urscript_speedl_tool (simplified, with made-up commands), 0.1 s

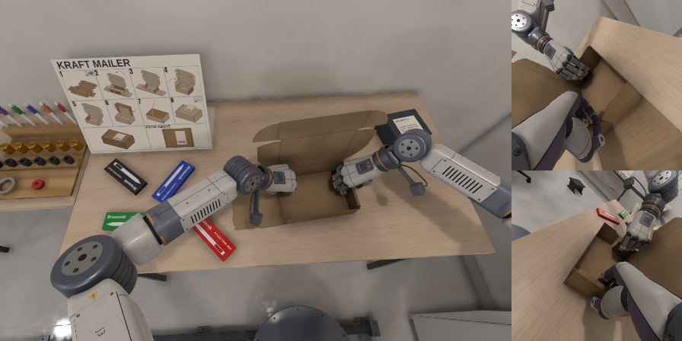R 270 695 298, 5 100 1, -99 5 -15, 3, tips 15 40 122, 20 58 125, 4 59 124, -12 61 120, -28 59 109. L 63 696 301, -3 97 25, -99 0 -12, 0, tips 18 -36 106, 20 -49 107, 6 -45 63, -10 -43 56, -22 -42 51. Base. Camera 728, -1 88 47, 100 2 0

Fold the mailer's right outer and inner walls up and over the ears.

right: speedl(in_tool([-0.006, -0.009, 0.001, -0.41, 0.06, -0.01]), a=5)
right: rq_move(255)
right: set_thumb([0.008, 0.020, -0.009])
right: set_index([0.000, 0.000, 0.000])
right: set_middle([0.000, 0.000, 0.000])
right: set_ring([0.000, -0.012, -0.001])
right: set_little([0.000, 0.000, 0.000])
left: speedl(in_tool([0.000, 0.000, 0.000, 0.00, 0.00, 0.00]), a=5)
left: rq_move(255)
left: set_thumb([0.000, 0.000, 0.000])
left: set_index([0.000, 0.000, 0.000])
left: set_middle([0.000, 0.000, 0.000])
left: set_ring([0.000, 0.000, 0.000])
left: set_little([0.000, 0.000, 0.000])
set_base([0.000, 0.000, 0.00])
